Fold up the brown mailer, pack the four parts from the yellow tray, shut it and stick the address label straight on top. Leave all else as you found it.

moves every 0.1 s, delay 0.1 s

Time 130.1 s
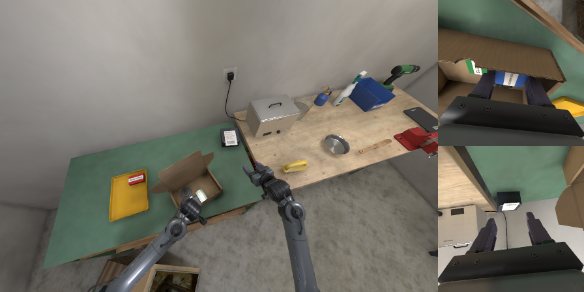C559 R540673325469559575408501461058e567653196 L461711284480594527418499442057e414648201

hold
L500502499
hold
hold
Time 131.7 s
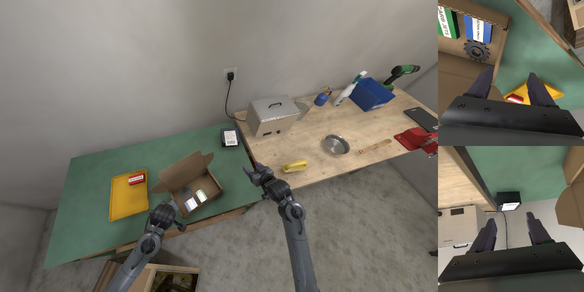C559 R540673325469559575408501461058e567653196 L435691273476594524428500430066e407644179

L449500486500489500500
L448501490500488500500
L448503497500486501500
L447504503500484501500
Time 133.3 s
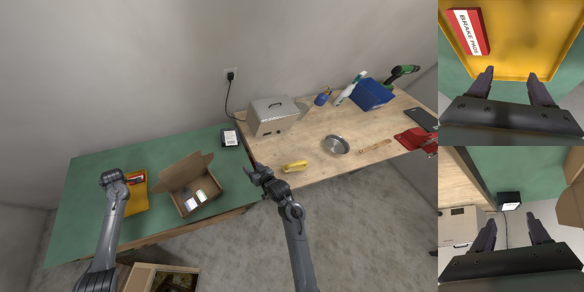C559 R540673325469559575408501461058e567653196 L371700299466594495514500401066e412645213

L520509549500489500497
L518509545501490500497
L512505528501494500500
L504502508500498500497
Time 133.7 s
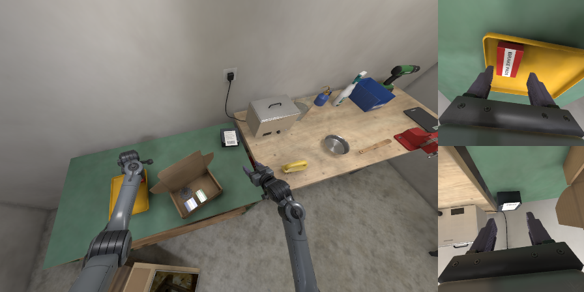C559 R540673325469559575408501461058e567653196 L379703320467594490529500404063e419635239

hold
hold
hold
hold
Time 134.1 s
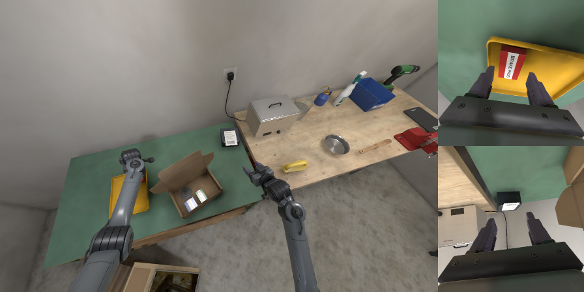C559 R540673325469559575408501461058e567653196 L380704320467594489530500405063e420634242

hold
hold
L494517498
L488532497
L490529496
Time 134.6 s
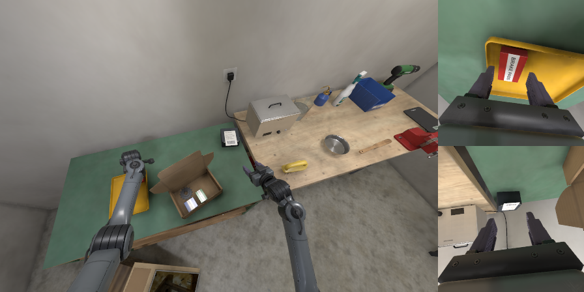C559 R540673325469559575408501461058e567653196 L377711319467594489530500405063e421632244

L494517499
L498508500
L500502500
hold
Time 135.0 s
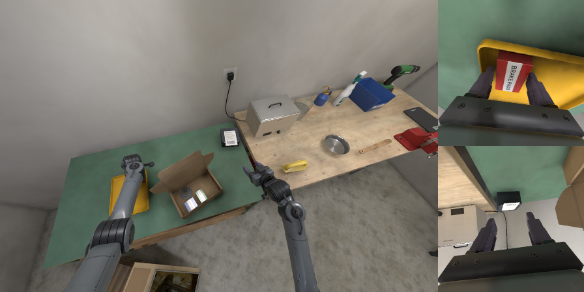C559 R540673325469559575408501461058e567653196 L375715319467594490530500405063e421630247

L499500499500500500487
hold
hold
hold
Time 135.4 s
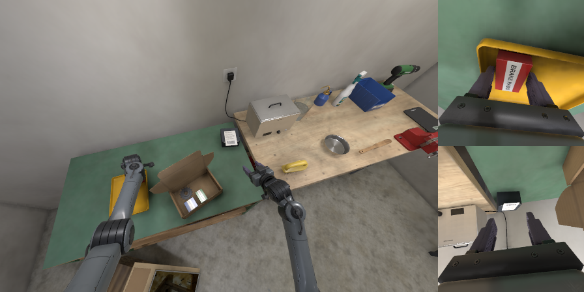C559 R540673325469559575408501461058e567653196 L375715319467594490530500405063e421630246

hold
hold
L500495501
L500487502e495504492
L498476498
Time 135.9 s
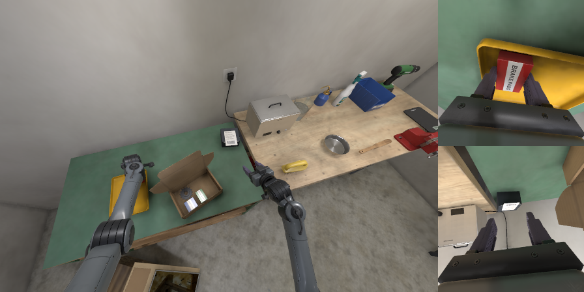C559 R540673325469559575408501461058e567653196 L375715319467594489530500405051e421631246

L496465488
L498469486
L499485493
hold
